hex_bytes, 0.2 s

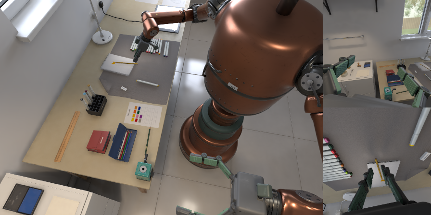R -173 950 941, -44 90 3, -7 0 -100, 30. L 58 512 80, -95 18 27, 32 32 89, 138. Camera 1027, 0 87 50, 100 0 0

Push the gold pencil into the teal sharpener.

81280084580280C809C85800800800800800800000
